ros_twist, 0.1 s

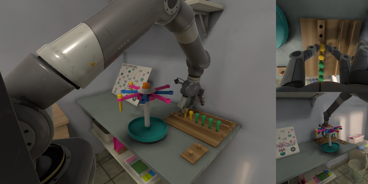R 505 -525 86, 20 5 -98, 52 -85 6, 14, tips 0 -19 175, 30 117 164, 0 19 177, -30 117 163. Base. Camera -177 -198 444, 94 -9 -33, -11 -99 -4

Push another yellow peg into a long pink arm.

twist: {linear: {x: 0.000, y: 0.000, z: 0.033}, angular: {x: 0.00, y: 0.00, z: 0.00}}
gripper: {position: 0.000}
thumb: {thumb_x: 0.000, thumb_y: 0.009, thumb_z: -0.005}
index: {index_x: 0.000, index_y: -0.026, index_z: 0.016}
middle: {middle_x: 0.000, middle_y: -0.017, middle_z: -0.011}
ring: {ring_x: 0.000, ring_y: -0.027, ring_z: 0.015}
cmd_vel: {linear: {x: 0.000, y: 0.000}, angular: {z: 0.00}}
